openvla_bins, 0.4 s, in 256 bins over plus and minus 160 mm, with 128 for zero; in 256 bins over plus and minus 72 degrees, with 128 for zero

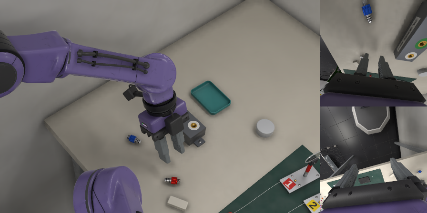R -75 246 846, -4 61 79, -55 -68 49, 94. L 25 99 1155, 18 79 59, 77 -49 41, 31. Camera 1021, 4 -61 -79

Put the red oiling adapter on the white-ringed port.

128 128 128 128 128 128 255 127 149 110 130 95 85 83
